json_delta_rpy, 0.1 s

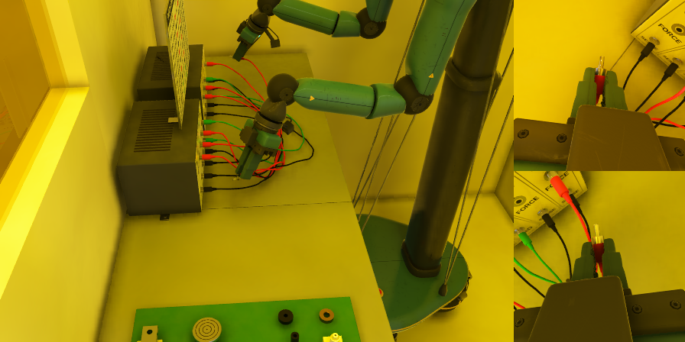R 539 -332 143, 45 -22 -86, -43 -90 0, 12. L 543 297 132, 44 24 -87, 47 -88 0, 12. Base. Camera 550 1251 895, -3 -78 -62, -100 5 -2

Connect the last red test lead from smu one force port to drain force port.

{"right": {"position": {"x": 6.9, "y": 8.8, "z": -0.6}, "rotation": {"roll": -0.2, "pitch": 0.1, "yaw": 4.0}, "grip": 0.07}, "left": {"position": {"x": 6.4, "y": -6.5, "z": -0.7}, "rotation": {"roll": 0.2, "pitch": 0.0, "yaw": -4.0}, "grip": 0.07}}
